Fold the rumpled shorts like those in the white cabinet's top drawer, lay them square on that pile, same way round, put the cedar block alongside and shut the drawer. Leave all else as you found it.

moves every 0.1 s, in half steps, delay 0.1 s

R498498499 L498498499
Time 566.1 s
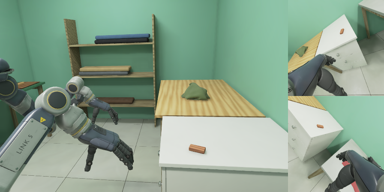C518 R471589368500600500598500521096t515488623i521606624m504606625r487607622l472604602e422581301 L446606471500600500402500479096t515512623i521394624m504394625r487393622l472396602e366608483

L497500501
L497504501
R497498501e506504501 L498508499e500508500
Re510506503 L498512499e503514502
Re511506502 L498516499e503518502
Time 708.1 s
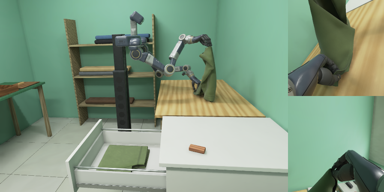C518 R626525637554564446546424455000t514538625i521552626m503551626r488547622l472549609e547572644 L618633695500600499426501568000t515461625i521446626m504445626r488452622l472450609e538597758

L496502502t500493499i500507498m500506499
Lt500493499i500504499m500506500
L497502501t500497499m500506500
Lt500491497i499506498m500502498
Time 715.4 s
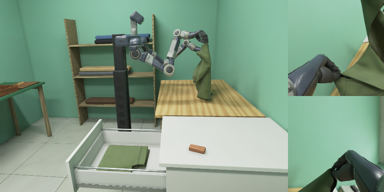C518 R615517628558569457556428459000t515538625i521552626m503551626r488547622l472549609e547571638 L638557709532591473430542559000t515458625i522448626m504448626r488453622l472451609e557577765

R479484488502494501500 L514444512493496492500
R479484488501494503500 L515446513493498492500
R481484489502496504500 L515444513493498492500
R481484489503496502500 L515444513495498493500
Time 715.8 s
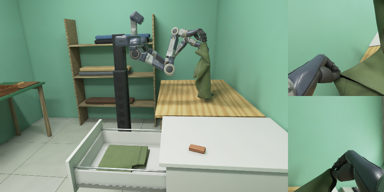C518 R612514625558571460559430460000t515538625i521552626m503551626r488547622l472549609e547569637 L642545712538587470432549555000t514457625i522448626m504448626r488453622l472451609e560571765

R481484489501496503500 L514444512495498493500
R479484488501494503500 L513444514493496492500
R479482488502494501500 L513444514493496492500
R481482489502496501500 L514444512493496492500
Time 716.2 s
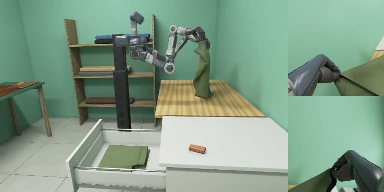C518 R609512623558572463561431462000t515538625i521552626m503551626r488547622l472549609e548567635 L646535714543584467433554551000t514457625i522449626m504447626r488453622l472451609e563567765

R481482489501496503500 L514444512494498490500
R480482491501496503500 L514444512494498490500
R480482491502496504500 L514444512493496492500
R481482489502494504500 L514446512493496492500
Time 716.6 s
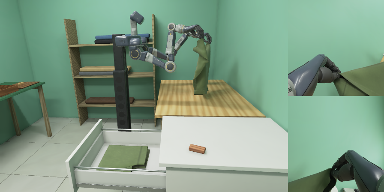C518 R605508621558574466564432463000t515538625i521552626m503551626r488547622l472549609e549563633 L650523717549580464436560548000t514457625i522449626m504447626r488453622l472451609e565560765

R481482489 L514446512493498492500
R480482491502496501500 L514446512493498492500
R482482492501496503500 L512450511494496490500
R483484493501496503500 L510456510496496491500
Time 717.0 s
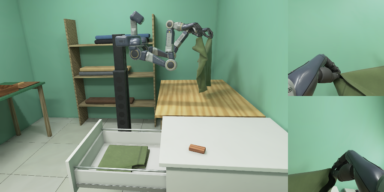C518 R601504619558576469567434465000t515538625i521552626m503551626r488547622l472549609e550558631 L654510720555574461439567543000t514457625i522449626m504447626r488453622l472451609e567552765

R485488494502496501500 L508464509497498494500
R489490496 L507468508496498495500
R490492497500498500500 L504476505
R492494498 L501482503499500497500
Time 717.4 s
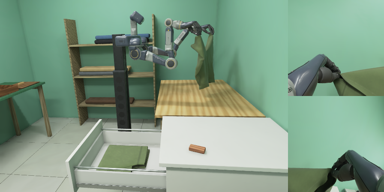C518 R599503618558576471568435465000t515538625i521552626m503551626r488547622l472549609e550556631 L656504721558572460441570540000t513457625i522449626m504447626r488453622l472451609e568548764

L498492503499500497500
R496496500 L498496503
hold
hold
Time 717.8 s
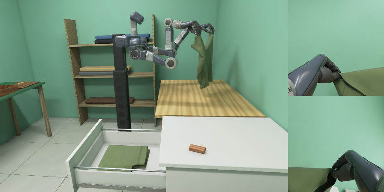C518 R599502617558576471568435466000t515538625i521552626m503551626r488547622l472549609e551555630 L657503721558571460442571540000t513457625i522449626m504447626r488453622l472451609e568547764

L496498500
hold
hold
hold
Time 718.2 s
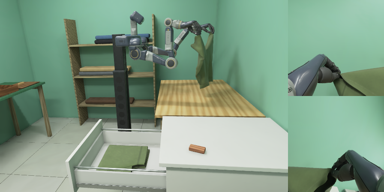C518 R599502617558576471568435466000t515538625i521552626m503551626r488547622l472549609e551555630 L657503721558571460442571540000t513457625i522449626m504447626r488453622l472451609e568547764

hold
hold
hold
hold
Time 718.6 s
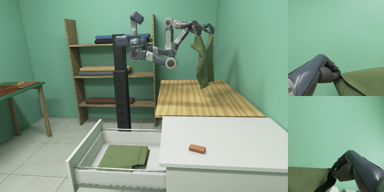C518 R599502617558576471568435466000t515538625i521552626m503551626r488547622l472549609e551555630 L657503721558571460442571540000t513457625i522449626m504447626r488453622l472451609e568547764

hold
hold
hold
hold
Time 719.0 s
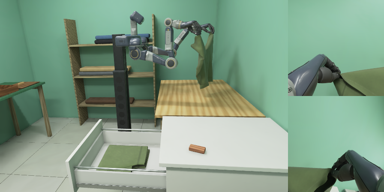C518 R599502617558576471568435466000t515538625i521552626m503551626r488547622l472549609e551556630 L657503721558571460442571540000t513457625i522449626m504447626r488453622l472451609e568547764

hold
hold
hold
hold
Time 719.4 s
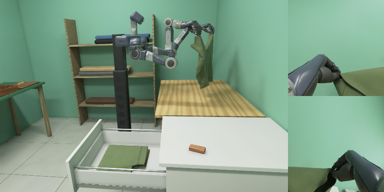C518 R599502617558576471568435466000t515538625i521552626m503551626r488547622l472549609e551555630 L657503721558571460442571540000t513457625i522449626m504447626r488453622l472451609e568547764

hold
hold
hold
R494502503501500503500 L494502503
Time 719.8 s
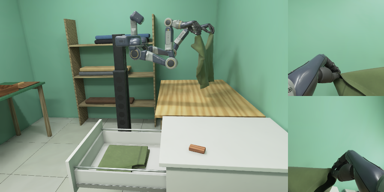C518 R599502617558576471568435466000t515538625i521552626m503551626r488547622l472549609e551555630 L657503721558571460442571540000t513457625i522449626m504447626r488453622l472451609e568547764

R493506505501498503500 L492506507
R489510507501496503500 L490512510501500503500
R485516510501494503500 L486516513502500504500
R483520513501494503500 L482522515
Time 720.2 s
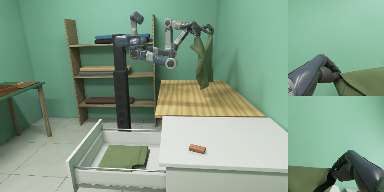C518 R598504619557578473570437467000t515538625i521552626m503551626r488547622l472549609e550556631 L655505722557572460441570540000t513457625i522449626m504447626r488453622l472451609e568549765

R479526516502494504500 L478526517502500504500e493522519
R477530519503492506500 L477532519504500505500
R475532520503490506500 L475536523504500505500
R475534520503490506500 L473536523503500506500
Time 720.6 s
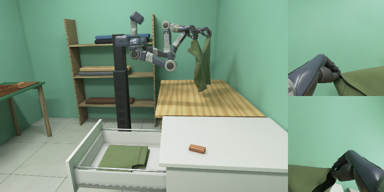C518 R593512623555580478575440470000t515538625i521552626m503551626r488547622l472549609e549561632 L650513727555574463439567542000t513457625i522449626m504447626r488453622l472451609e566556769

R475534520503490506500 L473536523503500506500
R475532520502490508500 L474534524506500506500
R475530520500490507500e513516586 L474534524507502508500
R475530520499490509500e523504668 L474534524507502508500
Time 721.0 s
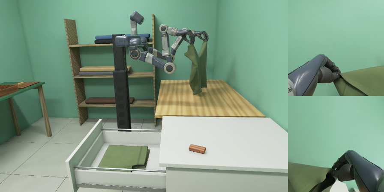C518 R588519627553583483579444475000t515538625i521552626m503551626r488547622l472549609e550566640 L645521732551579465435562545000t513457625i522449626m504447626r488453622l472451609e563562773

R475538527500490512500e510492667 L475534527505500507500
R475538527499490513500e496488627 L474534529505500507500
R474536522499492513500e490486598 L472534525507500508500
R474534517500492512500e485484586 L474532522507500508500
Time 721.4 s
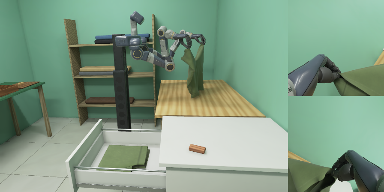C518 R583528633547588487586452482000t515538625i521552626m503551626r488547622l472549609e550563670 L640529738546583468432556547000t513457625i522449626m504447626r488453622l472451609e560567776

R474534517500490512500e484484576 L474534522507500508500
R474532522500490512500e482484568 L474534524507500508500
R474534524500490512500e478488561 L475534527506500510500
R475534523501490510500e477490556 L474534524506500510500
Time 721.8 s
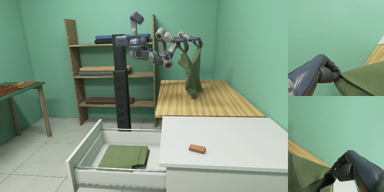C518 R578536638540591491590459488000t515538625i521552626m503551626r488547622l472549609e545560685 L634537744541587472428549549000t513457625i522449626m504447626r488453622l472451609e557571779

R475534520499490509500e475490550 L474534524507500508500
R475534520498490511500e475490543 L473532523507500508500
R475532520500490512500e477490540 L472532525507500508500
R474532522501490510500e475492539 L474532524507502508500
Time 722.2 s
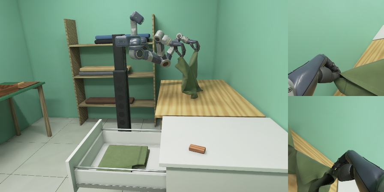C518 R572544643534594494594466495000t515538625i521552626m503551626r488547622l472549609e540558695 L629545750535591476425542551000t513457625i522449626m504447626r488453622l472451609e553575782

R474534522501490510500e473496538 L474534524505500507500
R475534520500490512500e475496536 L473532526505500507500
R475532520500490512500e476498530 L473532526507500508500
R474532522501490510500e474502529 L473532526507500508500
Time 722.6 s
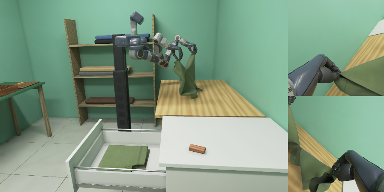C518 R567552648527596497596473502000t515538625i521552626m503551626r488547622l472549609e534557703 L623553756530593480423536553000t513457625i522449626m504447626r488453622l472451609e549580785

R474534522501490510500e471502530 L473532526507500508500
R474534522500490512500e469498530 L473532526507500508500
R475532520500490512500e469494530 L475532527507500508500
R475532520501490510500e466490531 L475532527507500508500
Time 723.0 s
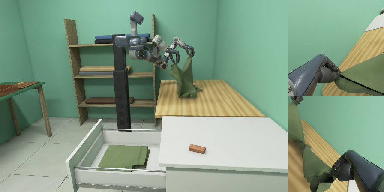C518 R562560653519598499598481510000t515538625i521552626m503551626r488547622l472549609e527556709 L618561762524596484421528554000t513457625i522449626m504447626r488453622l472451609e545583787

R474534522501490510500e462490534 L475532527507500508500
R475534523500490512500e459488534 L472530528507500508500
R475532523501492510500e457486531 L472530528507500508500
R476528521501492510500e461486528 L476528525505500507500
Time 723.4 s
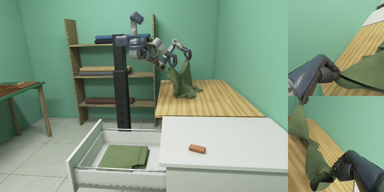C518 R557567658512599500598488516000t515539625i521552626m503551626r488547622l472549609e521554715 L613567768518598488419522555000t513457625i522449626m504447626r488453622l472451609e542586788

R478526517499492509500e463482525 L480524523505500507500
R481522512500494507500e470484520 L483518518
R485516510500494504500e476486514 L485514514504500505500
R489512507501496503500e480486511 L487510511
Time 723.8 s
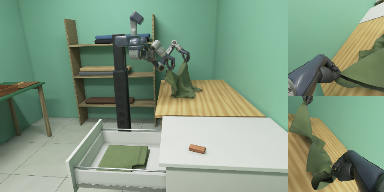C518 R552573662506600501597494522000t515539625i521552626m503551626r488547622l472549609e511550721 L609573774513599491419516556000t513456625i522448626m504447626r488453622l472451609e538588790

R491510504501496503500e485484510 L492508507502500504500
R494504503e492492507 L494504503
R496500500e498500503
hold
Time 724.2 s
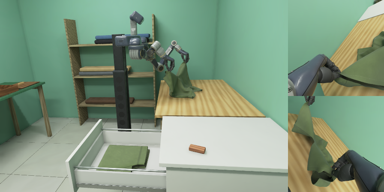C518 R551574663505600501597495523000t515539625i521552626m503551626r488547622l472549609e509548722 L607575775511599492418514556000t513456625i522448626m504447627r488453622l472451609e537589790

hold
hold
hold
L498496499
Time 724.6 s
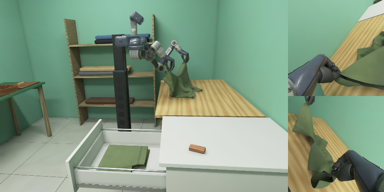C518 R551574663505600501597495523000t515539625i521552626m503551626r488547622l472549609e509548722 L607575775511599492418514556000t513456625i522448626m504447627r488453622l472451609e537589790

R498500496 L499496497
hold
hold
hold
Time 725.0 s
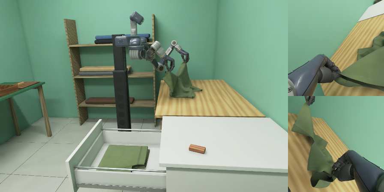C518 R551574663505600501597495523000t515539625i521552626m503551626r488547622l472549609e510548722 L608575775511599492418514556000t513456625i522448626m504447626r488453622l472451609e538589790

hold
hold
hold
hold
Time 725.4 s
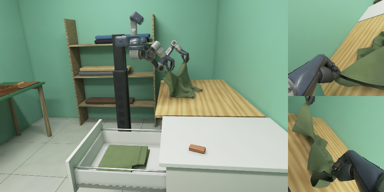C518 R551574663505600501597495523000t515539625i521552626m503551626r488547622l472549609e510548722 L608575775511599492418514556000t513456625i522448626m504447626r488453622l472451609e538589790

hold
hold
hold
hold
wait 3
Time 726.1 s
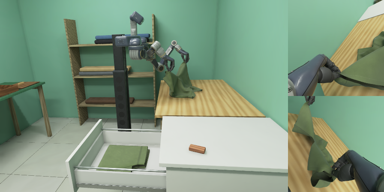C518 R551574663505600501597495523000t515539625i521552626m503551626r488547622l472549609e510548722 L608575775511599492418514556000t513456625i522448626m504447627r488453622l472451609e538589790

hold
hold
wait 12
R497504498e494492503 L494504499
R496512495499500502500e492488507 L488510500
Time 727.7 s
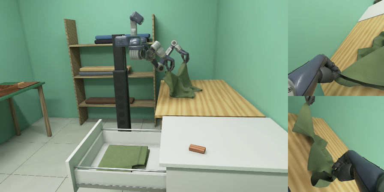C518 R551574663505600501597495523000t515539625i521552626m503551626r488547622l472549609e509548722 L608575775511599492418514556000t513456625i522448626m504447627r488453622l472451609e537589790

R493520496e487482506 L485518503502500501500
R491526495499500502500e489494503 L482528503503500502500
R490532494500500504500e495508501 L478534501503500502500
R490540494e495518497 L476540502502500504500
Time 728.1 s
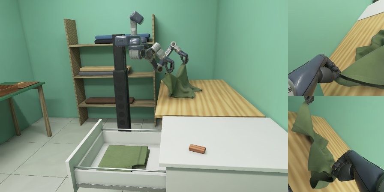C518 R550580663503600501597497523000t515539625i521552626m503551626r488547622l472549609e507546723 L605580776511599493418513556000t513456625i522448626m504447626r488453622l472451609e532593788

R491542492498498503500e494522499 L475542504502502504500
R491540492498498503500e496518500 L472544505504500505500
R490540494498498503500 L472544505504500505500
R490542494500498504500 L475542504502500504500
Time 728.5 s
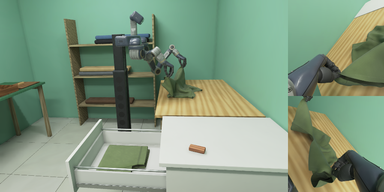C518 R549588662500600500597500524000t515539625i521552626m503551626r488547622l472549609e506550723 L600589777508600495418509556000t513456625i522448626m504447627r488453622l472451609e527597786

R488542493500500504500 L475542504502500504500
R489542491498500503500 L473544503502500504500
R490542494498498503500 L473544503502500504500
R490542494500498504500 L475542504504500505500
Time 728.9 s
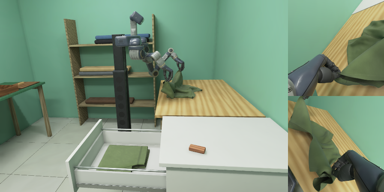C518 R547598660496600499597504525000t515539625i521552626m503551626r488547622l472549609e504556722 L594600778505600497418506557000t513456625i522448626m504447627r488453622l472451609e518604782

R490540494500500504500 L474542506
R491540492498500503500 L475542504502502504500
R491536495498498503500 L477538503502502504500
R491530495e489522496 L480530502503500502500
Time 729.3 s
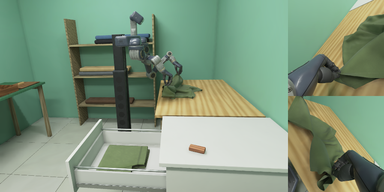C518 R545607659493600498596507525000t515539625i521552626m503551626r488547622l472549609e503559722 L589608779502600498418503557000t513456625i522448626m504447627r488453622l472451609e513606778

R494522494499500502500 L485522503503500502500
R495514497 L488514500
R497506498 L494508499
hold
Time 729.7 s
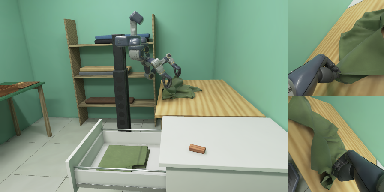C518 R544612659492600497596509526000t515539625i521552626m503551626r488547622l472549609e501562721 L586614780500600500418500557000t513456625i522448626m504447627r488453622l472451609e509608775

R498500499 L498498499
R498500499
hold
hold
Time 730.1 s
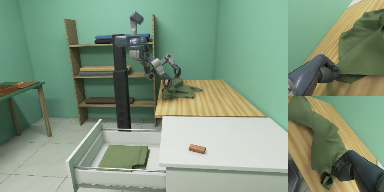C518 R544612659492600497596509526000t515539625i521552626m503551626r488547622l472549609e501562721 L586614780500600500418500557000t513456625i522448626m504447627r488453622l472451609e509608775

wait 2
Rt503523490i500490496m501498497r499507501l498506501 Lt504480491i498510496m500504497r499493501l498494501
Rt501498498i501510500m501510499r499520502l497517502 Lt502506499i499490500m500487499r499480502l497483502
Rt500477500i500527501m501527500r500527500l500529500 Lt502526500i500473501m500473501r499472500l500471501
Rt500471500i499524499m501526500r500525499 Lt503527501i499475500m501478500r500472500l501476500
Ri499516499m501518500r501514498l502514499 Lt501526500i499484499m501487499r501485498
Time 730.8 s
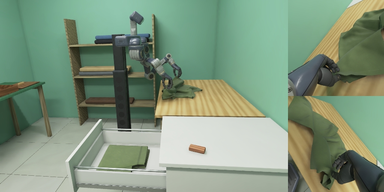C518 R544612659492600497596509526036t515522625i521574627m504573626r487573623l471575610e501562721 L586614780500600500418500557034t515475625i521427627m504425627r487426623l471425611e509608775

Rt500490499i500507498m500507499r501508499l502508499 Lt500512499i500493498m500495498r501493499l502492498
Rt500499500 Lm500497499
Ri500502500r500502500
Li500499500
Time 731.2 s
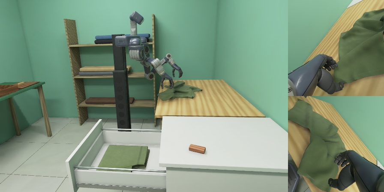C518 R544612659492600497596509526052t515513625i521580625m504580625r488581622l473583609e501562721 L586614780500600500418500557052t515487624i521420625m504420625r488419622l473417609e509608775

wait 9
R498492496501500498500 L499490497
R497482494 L499478497500498500500
R499470490502502497500 L500466496500496500500
R501460487503502495500 L502458492500496500500
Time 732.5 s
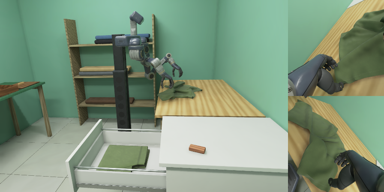C518 R544609658493600498596508526052t515513625i521580625m504580625r488581622l473583609e503562720 L586611780500600500417500556052t515487624i521420625m504420625r488419622l473417609e511607777

R501452482502502492500 L507448488500494500500
R506448478503504490500e550492485 L509444484500494500500
R509452477502506492500e553486480 L511448481499494502500
R512460475502506497500e552488477 L512454479
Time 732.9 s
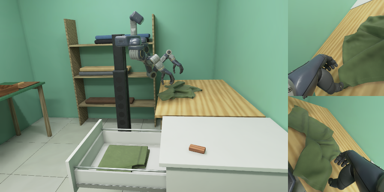C518 R545600655498600499597502524052t515513625i521580625m504580625r488581622l473583609e510561718 L588602778500600500416500553052t515487624i521420625m504420625r488419622l473417609e516605780

R518464473501506498500e554476478 L515458474500496500500
R523466472501508498500e553452484 L518460469500496500500
R527466469500508500500e551436483 L521464464500496500500
R533468466500508500500e547442483 L524464458500496500500
